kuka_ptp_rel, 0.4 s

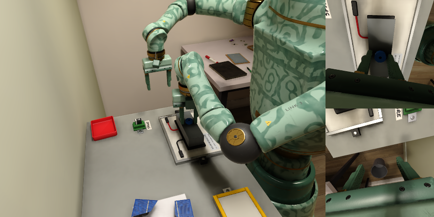R joints 104 57 -105 110 -119 94 -69, 464 -276 111, 0 0 -100, 100 7 0, 77. L joints 67 0 -73 96 110 -137 -140, 390 -62 73, 0 -1 -100, -99 14 0, 36. Torso joints 291. Base. Camera 562 556 576, -11 -81 -57, -98 17 -6

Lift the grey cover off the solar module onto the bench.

L: PTP_REL {A1 2.97, A2 1.10, A3 -2.99, A4 0.36, A5 -0.42, A6 5.31, A7 23.95}
L: GRIP(16.1)
